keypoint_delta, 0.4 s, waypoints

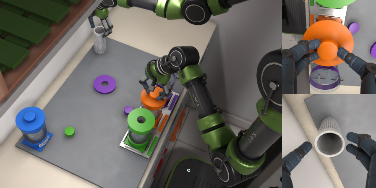R -101 979 1072, 0 100 0, 78 0 -63, 61, tips 0 -40 145, 12 38 146, -12 38 146. L 129 932 702, 0 100 0, -91 0 41, 26, tips 0 21 144, 12 -22 146, -12 -22 146. Base. Camera 1918, 7 80 60, 100 -9 0

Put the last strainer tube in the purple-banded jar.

R500500500497501503504501497t500500500i500500500m500500500 L501518499513499494486499506t500467482i500529488m500529488 B500500500
